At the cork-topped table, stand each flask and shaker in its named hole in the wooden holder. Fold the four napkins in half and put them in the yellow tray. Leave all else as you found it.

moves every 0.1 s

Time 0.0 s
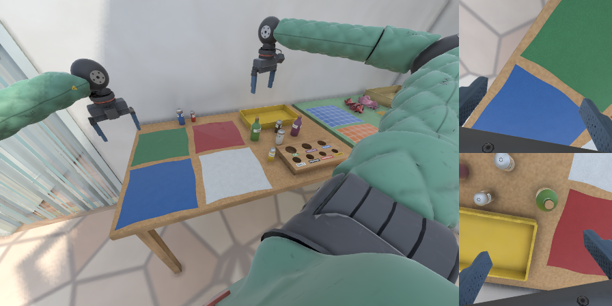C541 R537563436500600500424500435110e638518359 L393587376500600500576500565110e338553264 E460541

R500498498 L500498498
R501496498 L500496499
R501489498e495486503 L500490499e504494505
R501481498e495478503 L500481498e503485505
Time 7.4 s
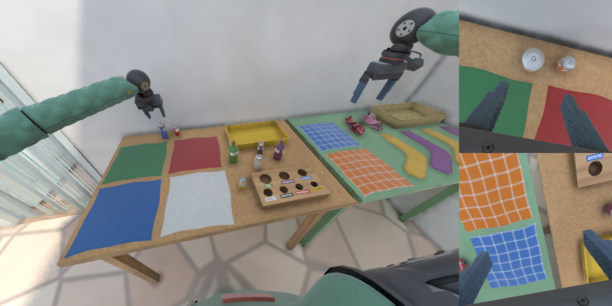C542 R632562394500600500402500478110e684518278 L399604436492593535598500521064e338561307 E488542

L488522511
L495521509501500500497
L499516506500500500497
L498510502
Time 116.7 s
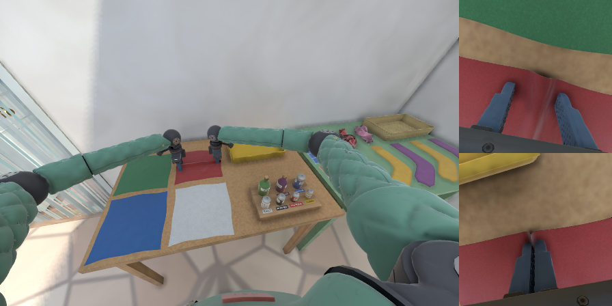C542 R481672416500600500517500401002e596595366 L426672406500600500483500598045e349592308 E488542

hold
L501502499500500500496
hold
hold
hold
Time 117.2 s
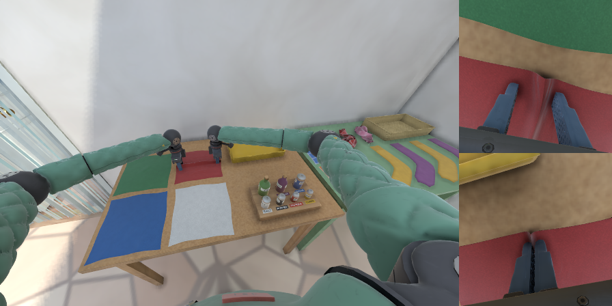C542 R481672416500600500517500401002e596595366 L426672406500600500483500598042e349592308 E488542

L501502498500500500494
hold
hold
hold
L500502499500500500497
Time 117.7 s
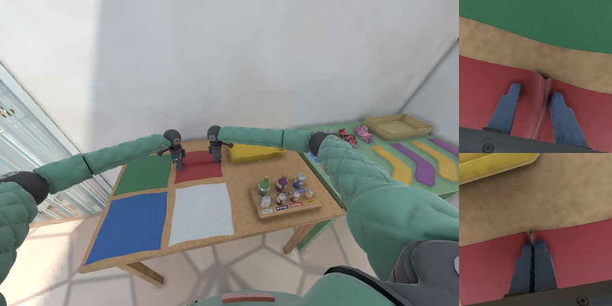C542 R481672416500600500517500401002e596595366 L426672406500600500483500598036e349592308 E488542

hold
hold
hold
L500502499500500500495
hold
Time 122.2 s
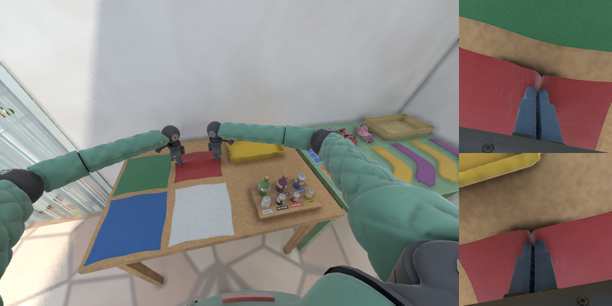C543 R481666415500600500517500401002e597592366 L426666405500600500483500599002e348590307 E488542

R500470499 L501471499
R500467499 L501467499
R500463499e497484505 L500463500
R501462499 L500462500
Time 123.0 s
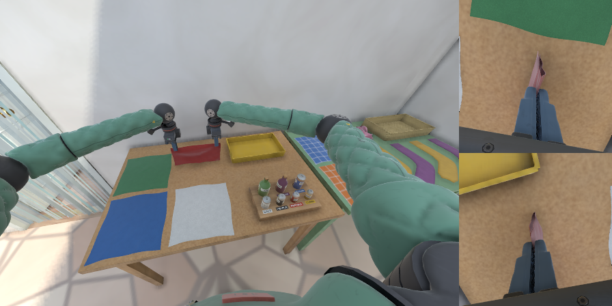C543 R481635416500600500517500401002e599580369 L426636406500600500483500599002e345577309 E488542

R511474506501500500500 L511473505501500500500
R517481509503500501500e509490499 L517481509503500500500
R523488513505500501500 L523488513504500501500
R528494517505499501500 L527493516505499501500
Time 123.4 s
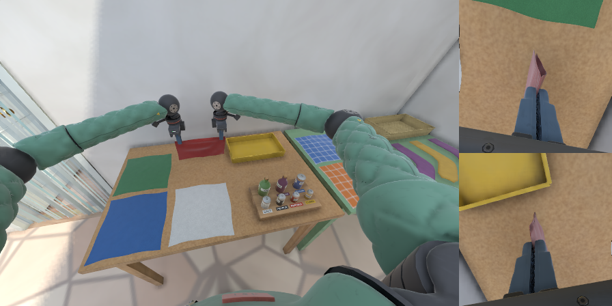C543 R489628421499600505517505402002e605574368 L434628411499600504483496598002e349574313 E488542

R530497519505499501500 L530497518506499501500
R532498520506500501500 L532498519506500501500
R531499519506500501500 L531498518506500501500
R531499519506500501500 L530498518506499501500
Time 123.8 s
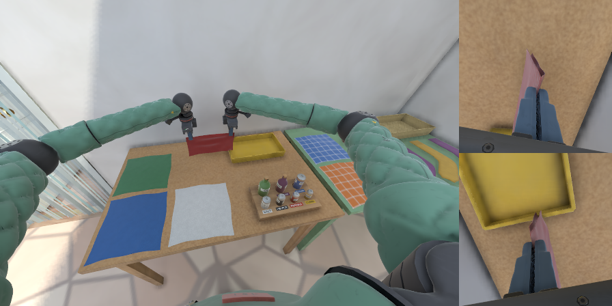C543 R502628430497599513518513402002e615574364 L447628419498599513482487598002e358574321 E488542

R530498518506499500500e515498493 L530498518506499501500
R530498519506499501500e516498492 L531498519506500501500
R530498519506500501500 L530499518506500501500
R529498519506500501500 L530498517506500501500
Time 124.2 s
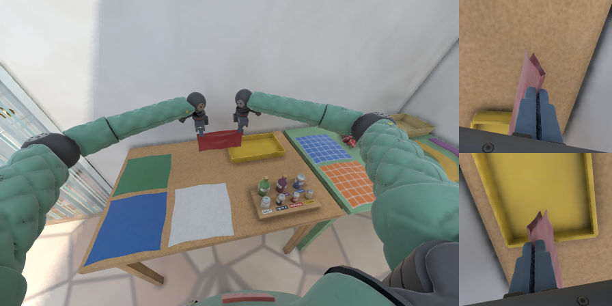C543 R516628439495598521518522404002e624572359 L461628428496598521482479596002e369574329 E488542

R529498519506500501500 L529498518506499501500
R530498519506500500500 L529498518506499501500
R529498518506499501500 L530498518506500501500
R530497518506499501500e511500493 L530498518506500501500
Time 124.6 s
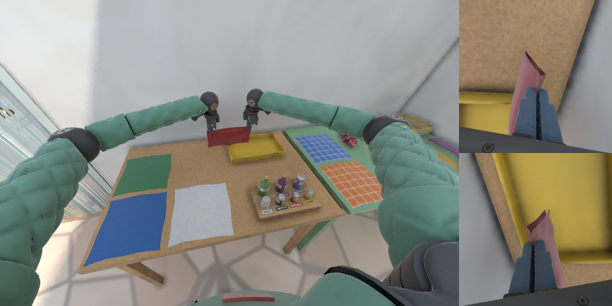C543 R529628447494595529518530406002e632573354 L474628437494596529482471594002e380574336 E488542

R530497518506500501500e509500494 L530497517506500501500
R531496520506500501500e508502494 L530497518506500500500
R530498519506499501500e506504495 L530497519506499500500
R530497519506500501500e506504495 L530498518506499501500
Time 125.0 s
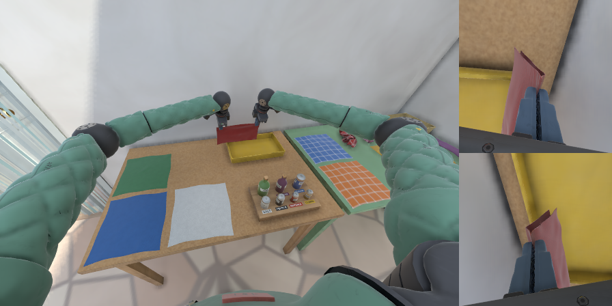C543 R542628456492593537518538409002e639572349 L487628445493593536481463591002e393574341 E488542

R529497519506500501500e505502496 L530497518506500501500
R530497519506500500500 L530497517506500501500
R529496518506499500500 L529497517506500501500
R529497518506499501500 L529498517506500501500
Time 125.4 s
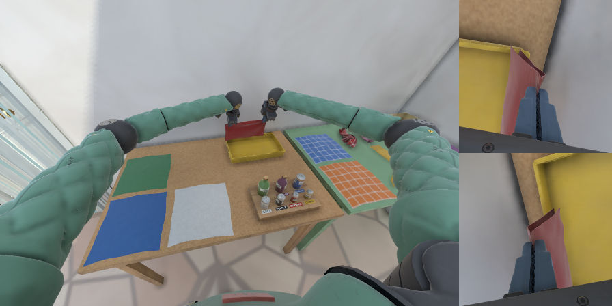C543 R555627465491589545519546413002e643571345 L500627454491590544482455588002e407572346 E488542

R527501516505500501500 L526501516506499501500
R521506513505500501500 L522505513505499501500
R513512508 L513512507503500500500
R505515503 L505516502
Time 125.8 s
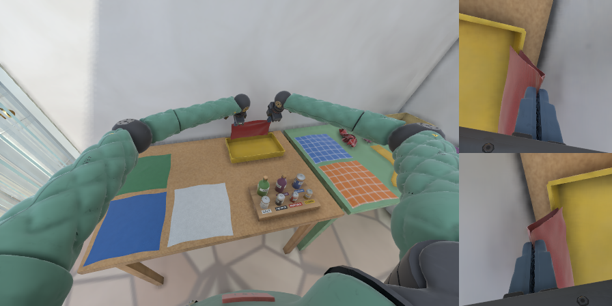C543 R562631470489586549518550415002e646573343 L508631459490587548482451585002e417573348 E488542

R500515500 L500515500
R500513499 L499513498
R500509498 L500509498
R500505498 L500506498
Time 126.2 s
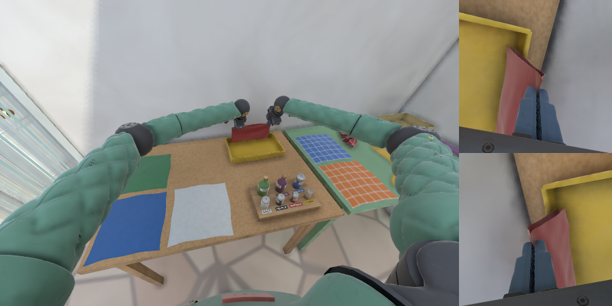C543 R563637471489586549518550416002e646576342 L509637459490587548482451585002e419577348 E488542

R499502498
hold
hold
L499498499
hold
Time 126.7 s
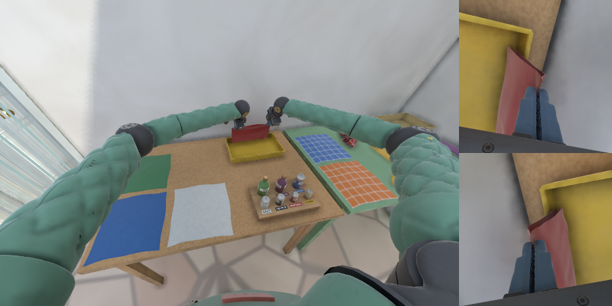C543 R563638471489586549518550415002e645576342 L508638459490587548482451585002e419577348 E488542

hold
R499497499 L499498498
L498498498
hold
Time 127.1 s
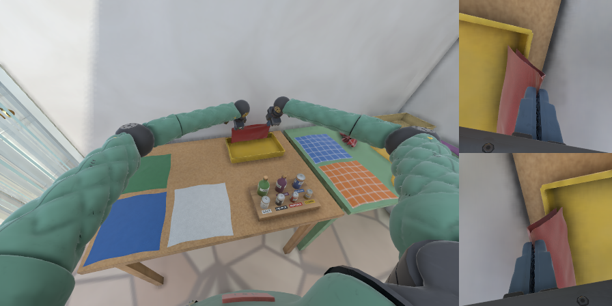C543 R563638471489586549518550415002e645576342 L508638459490587548482451585002e419577348 E488542

hold
hold
L499498498
hold
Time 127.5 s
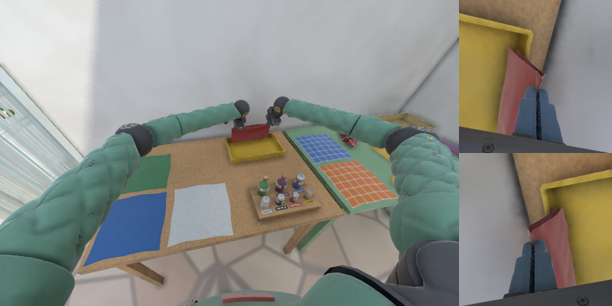C543 R563638471489586549518550415002e645576342 L508638459490587548482451585002e419577348 E488542

R499497498
hold
hold
hold
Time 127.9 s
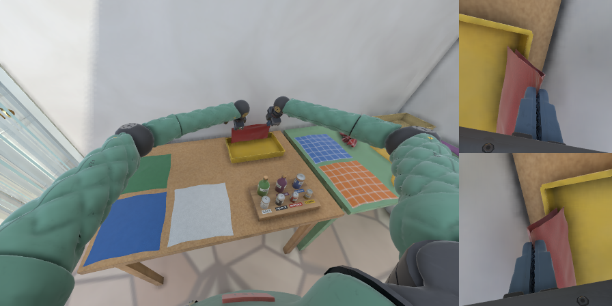C543 R563638471489586549518550415002e645576342 L508638459490587548482451585002e418577348 E488542

hold
hold
hold
hold
R500500498 L500500498
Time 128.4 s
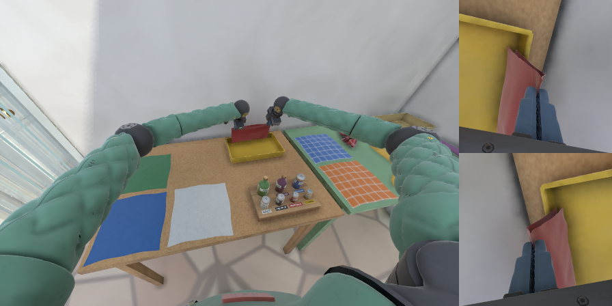C543 R563638471489586549518550415002e645576342 L508638459490587548482451585002e418577348 E488542

R501502498 L501502497
R502505496e494503505 L502504496501500501500
R502506495 L502506495
R502507491 L502508492
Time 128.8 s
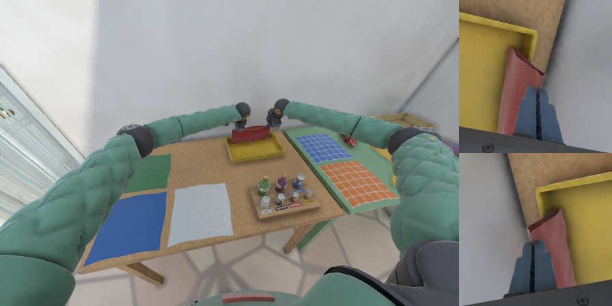C543 R564641469489586549518550415002e646576342 L509641458489587549482450585002e419578347 E488542

R502509489 L502509489501500500500
R503509487501500500500 L502509487502500500500
R502508487502500500500 L502509487
R501507487 L502509487501500500500
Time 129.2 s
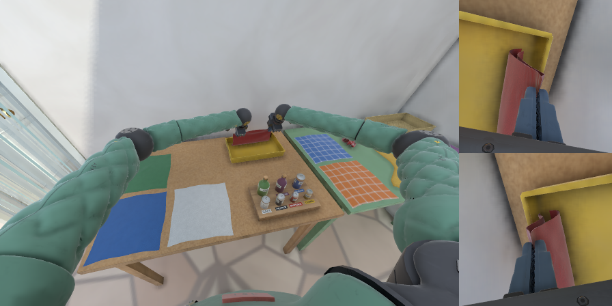C543 R565646464489586551518552416002e649577339 L511646453489586551482448584002e417581347 E488542

R502509487501500500500 L502509486501500500500
R502509487 L501509487
R502509487501500501500 L502509487501500501500
R501508487 L502508487
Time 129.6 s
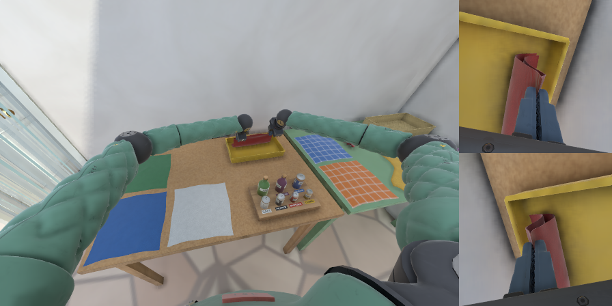C543 R566650459489585551518553417002e652579335 L512650448488585552483447583002e415584346 E488542

R502509486501500500500 L502509486501500500500
R502509487 L502509487
R501509487502500500500 L502510487501500500500
R502509487 L501510487502500500500
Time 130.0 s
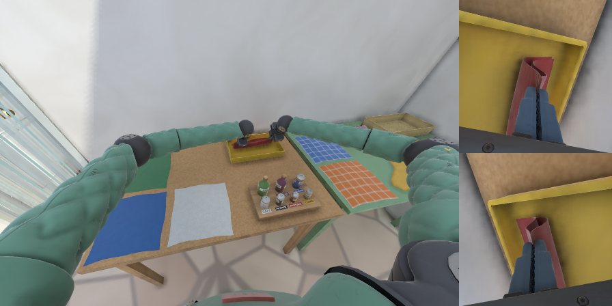C543 R567654455489584553517554418002e655580332 L513654443489584553482446582002e414586345 E488542

R502509488 L501510488
R501509489501500500500 L501509488501500500500
R502510488 L501510489
R502511487501500500500 L502511488501500501500
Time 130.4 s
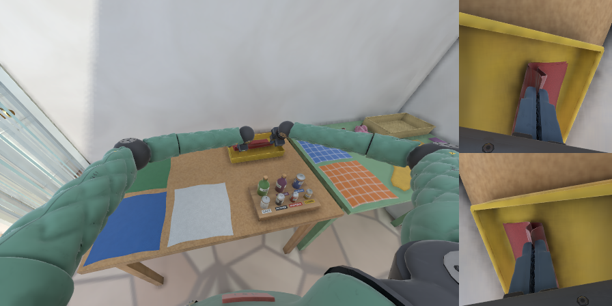C543 R569660450489583554517555418002e657581329 L514660438488583554482445581002e413590344 E488542

R501510488 L502510488
R501510489501500500500 L502510488501500500500
R502510489502500501500e500505498 L501510489501500500500
R502508489e500503499 L501509489501500500500
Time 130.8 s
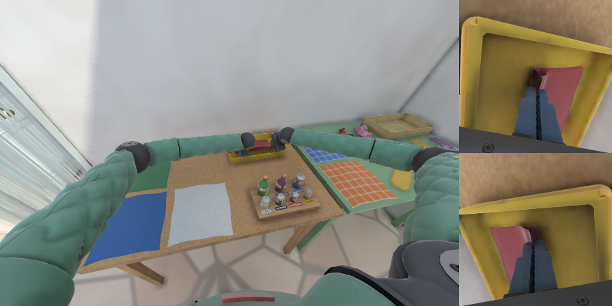C543 R569665445488582555517557419002e659583326 L515666433488582555483443581002e412593343 E488542

R501506491 L501506491
R500504494 L500504493501500500500
R500503495 L500503495
hold
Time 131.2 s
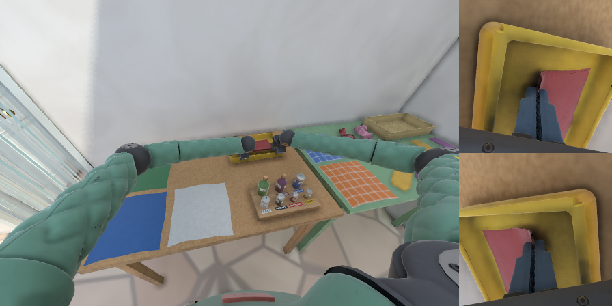C543 R570668443488582556517557420002e660583325 L515668431488582556483443580002e412594342 E488542

hold
hold
R499498499501500500514 L499498499500500500514
hold
hold
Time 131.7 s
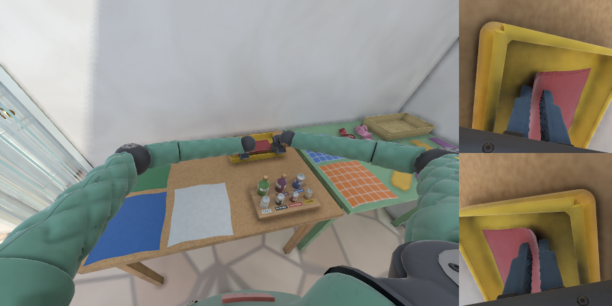C543 R570668443488582556517557420016e660583325 L515668431488582556483443580016e412594342 E488542

hold
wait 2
R500496497 L500496497
R500494496 L500494496
R500490494 L501491494
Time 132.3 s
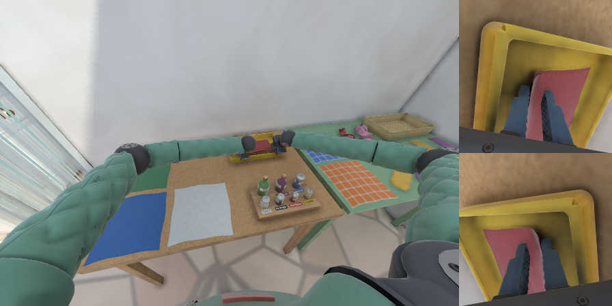C543 R570667442488582556517558420016e661583324 L515667431488582556483443580016e412594342 E488542

R500487492 L501488491
R501484489 L501484489
R502482488499500499500 L501482488
R502481487 L502481487
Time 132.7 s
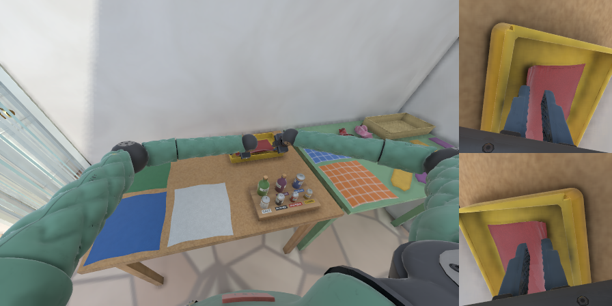C543 R571661439488582556517557420016e664580322 L516661427488582556483443580016e410592343 E488542

R502481487 L502481487
R502483489 L502484489
R501486491 L501487491
R500490493 L500490493
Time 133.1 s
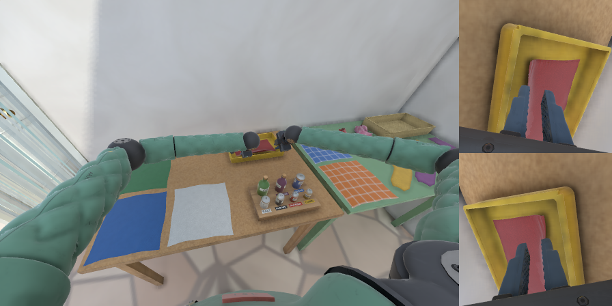C543 R572654434488582555517557419016e667577319 L517655423488582556483443580016e408589343 E488542

R500493496 L500493495
hold
R499498498
L499498499
hold
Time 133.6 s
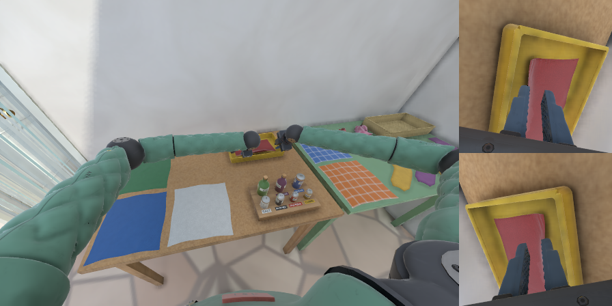C543 R572653433488582555517557419016e667576318 L517654422488582556483443580016e408588343 E488542

R499497498500500500503 L499497498500500500503
R496495497498500500500 L497495497499500499500
R493492495497500500506 L493492495497500499506
R488487491494499499500 L488487492494500499500
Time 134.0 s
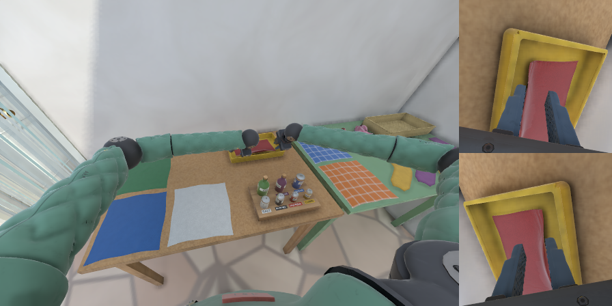C543 R570651432488584552518554417025e667576319 L515652420489584553483446582025e406588343 E488542

R483483489492499498506 L484483489493500498506
R474482488492500498500 L475482488492500497500
R465486487492500498500e480501526 L466486487491500498500
R457492488493500498500 L457492488492500499500
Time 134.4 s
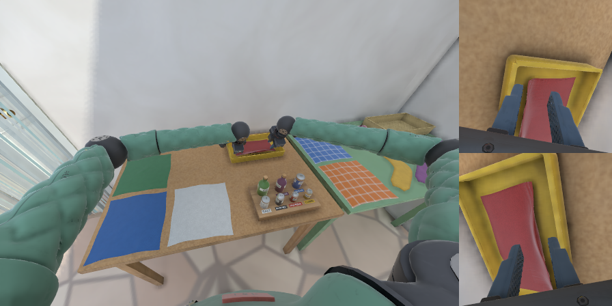C543 R560646428490590543519544412031e662575325 L506646416491589544481455587031e395585341 E488542

R452497490495500499503 L452498490494500499503
R450501490496500499500 L450502491496500499500
R449502490496500499500 L449502490496500499500
R449502490496500499500e464510532 L449501490496500499500
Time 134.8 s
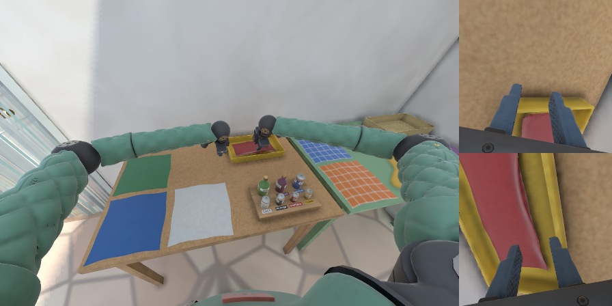C543 R537647423492593536520537409034e651579337 L482647411493593537480463591034e377584333 E488542

R449501490496500499503 L449501491496500499503
R449500491496500499500 L450502490496500499500
R449501491496500500500 L449502491496500500500
R449500491496500500500 L449501491496500500500
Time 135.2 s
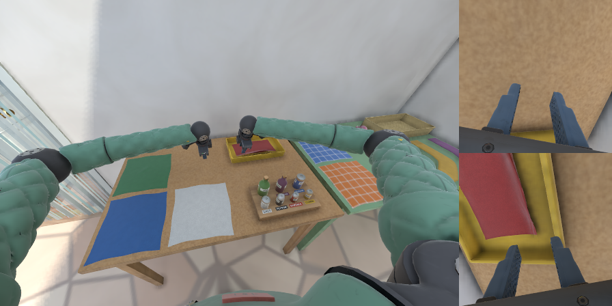C543 R515648419493595530520531407037e636583349 L461648408494595531480468593037e361583322 E488542

R450500490496500499504 L449501491496500499504
R450500490496500499500e453508526 L449502490496500499500
R449501490496500499500e453507524 L449502490496500499500
R449501490496500499500e451509522 L450501490495500499500
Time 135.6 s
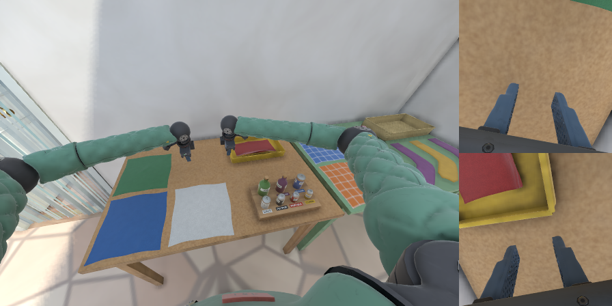C543 R494649416495597524521524405041e618586359 L439649404495597525480474595041e347581310 E488542

R448502490496500499503e449510520 L448501490495500499503
R448501490496500499500e448510518 L448501491496500500500
R449500490496500499500e448509516 L448501491496499500500
R451501490496500499500e448508514 L450501491496500499500
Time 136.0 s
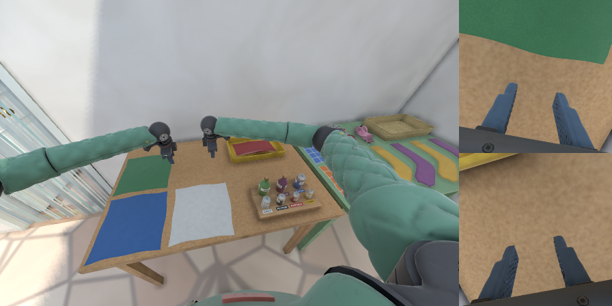C543 R472650412496598517521518404044e598589367 L417650400496598519479481596044e336579298 E488542

R451501491497500500503e449508511 L451501491496500499503
R451500491497500500500e447507509 L451501491496500499500
R450501490496500500500e446508507 L450501491496500500500
R451501490496500499500e446507505 L451501491496500500500
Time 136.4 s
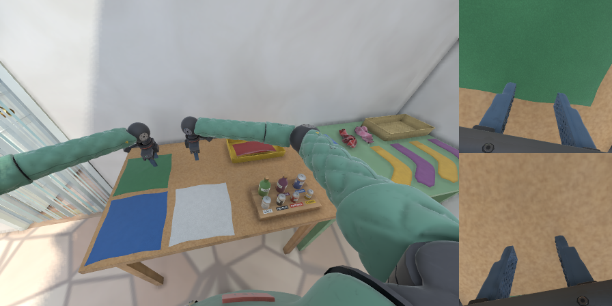C543 R450651408497599512521512403047e577591371 L395652396498599513479487597047e328576286 E488542

R452501491496500499504e445506503 L452501491496500499504
R450500491496500500500e443505501 L450500491496500499500
R450501490497500500500e443504499 L451501490496500500500
R452500490497500499500 L451501491496500500500
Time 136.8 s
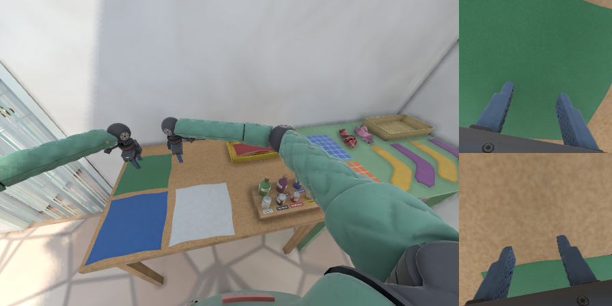C543 R428652404499600506521506402051e556593372 L374653393499600507479493598051e322574276 E488542

R452500491496500499503 L451501491496500500503
R454503491496501500500 L454503491496500499500
R459508492497500500500 L459507492496500499500
R472518494498500500500 L471517494
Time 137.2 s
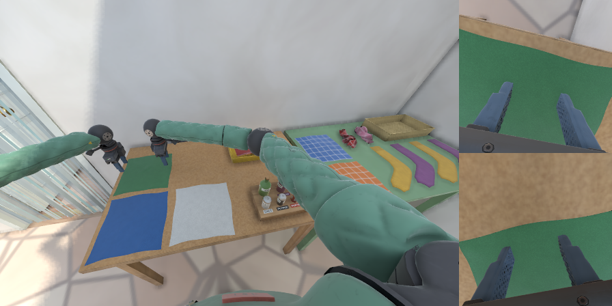C542 R409655401500600500521500402054e535594369 L355656389501600501479499598054e320574270 E488542

R486525497 L486525497
R495528498e482512491 L496528499
R500525499 L500524500500500501500
R501518499 L501518499
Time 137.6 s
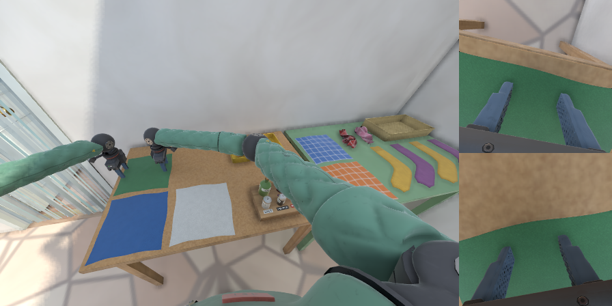C542 R407666400500600500521500402054e529599366 L352667389501600501480500598054e320578270 E488542

R501511499 L501511499
R501504499 L501505499
hold
L501498499
hold
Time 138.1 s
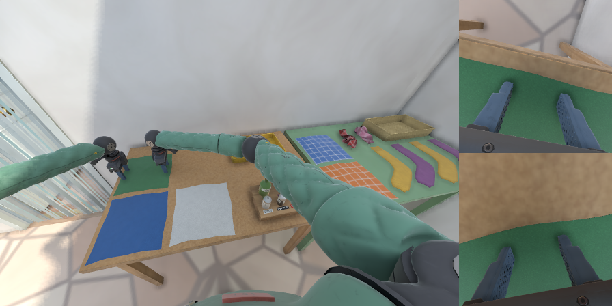C542 R407670400500600500521500402054e529601365 L352671389500600501479499598054e321580270 E488542

hold
hold
L502498499
R503499499 L503498500
hold
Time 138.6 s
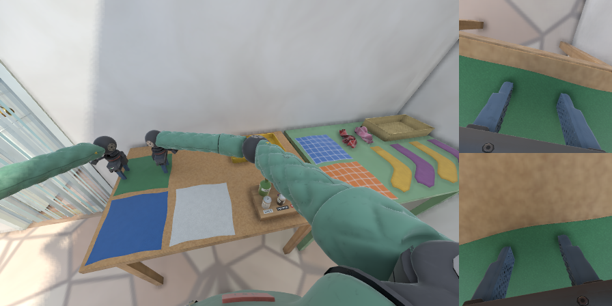C542 R407670400500600500521500402054e529601365 L353671389500600501479499598054e321580270 E488542

hold
hold
R501499499
R500501500
R500503501
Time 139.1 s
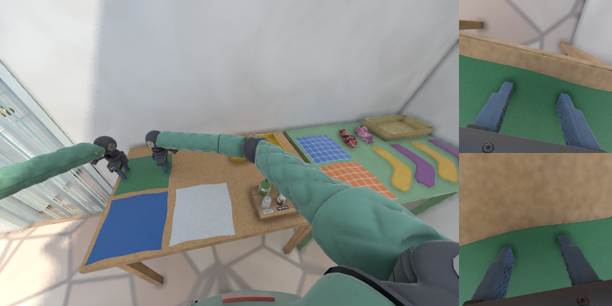C542 R407671401500600500521500402054e529601365 L353671389500600501479499598054e321580271 E488542

R500503500
R501502500
R501502499
R501502499
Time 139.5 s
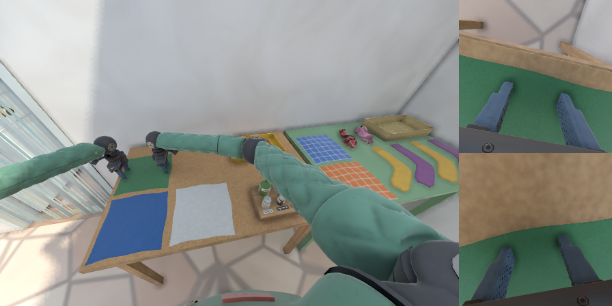C542 R407672401500600500521500402054e529602365 L353671389500600501479499598054e321580271 E488542

R501503499
hold
hold
R502503499500500500493
R502502499
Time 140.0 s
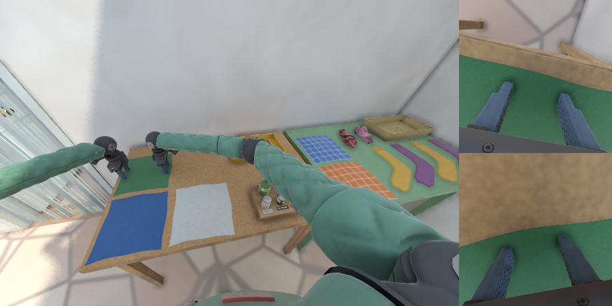C542 R407672401500600500521500402054e528602365 L352671390500600501479499598054e321580271 E488542

hold
hold
R501502499500500500495
hold
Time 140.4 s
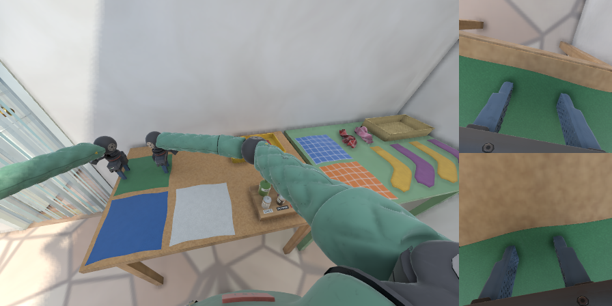C542 R407672401500600500521500402043e528602365 L352671390500600501479499598054e321580271 E488542

R501501499500500500494
hold
R502502499
hold
R501498499
hold
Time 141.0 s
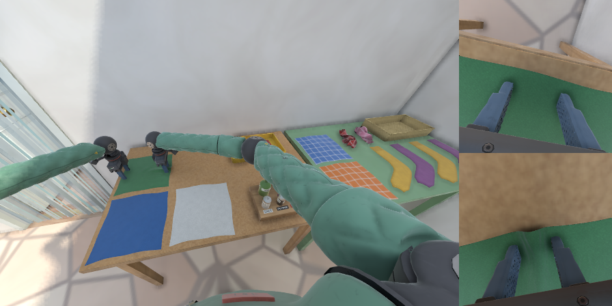C542 R407672401500600500521500402037e528602365 L352671389500600501479499598054e321580271 E488542

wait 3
R502499499
R502500499
R501501499
R501502499
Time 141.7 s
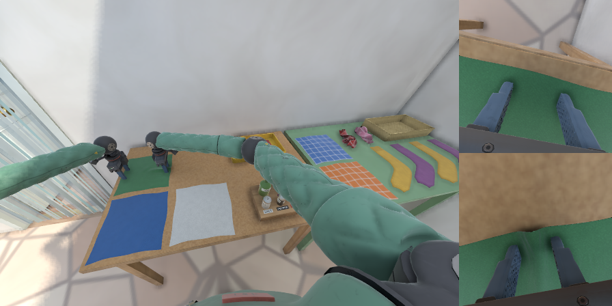C542 R407672401500600500521500402037e528602365 L353671389500600501479499598054e321580271 E488542

hold
hold
R501502499500500500492
hold
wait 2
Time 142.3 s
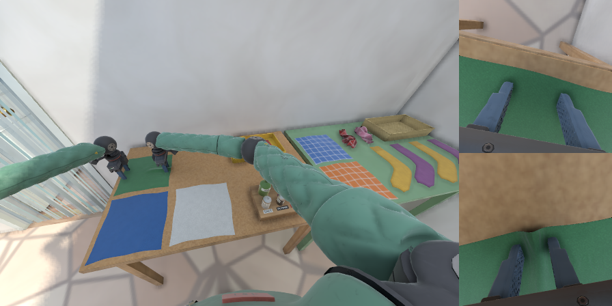C542 R407672401500600500521500402030e528602365 L352671390500600501479499598054e321580271 E488542

R502501499
hold
R502502499500500500495
hold
R501501499
hold
